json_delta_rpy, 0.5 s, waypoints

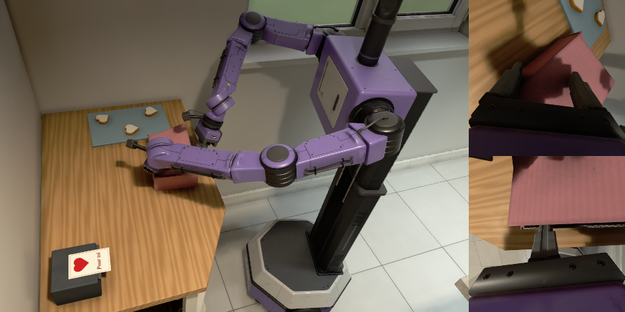R 541 37 84, 32 27 -91, 26 -95 -19, 0. L 679 38 79, 13 -66 -74, -53 -68 51, 80. Base. Camera 600 957 971, -14 -72 -68, -99 10 11

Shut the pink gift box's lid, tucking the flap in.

{"right": {"position": {"x": -2.0, "y": -16.8, "z": 31.6}, "rotation": {"roll": -3.1, "pitch": -3.2, "yaw": 7.1}, "grip": 0.02}, "left": {"position": {"x": -3.2, "y": -1.9, "z": -11.6}, "rotation": {"roll": 0.3, "pitch": -0.4, "yaw": -1.4}, "grip": 0.85}, "base": {"forward": 0.1, "left": 0.0, "turn_left": 0.0}}
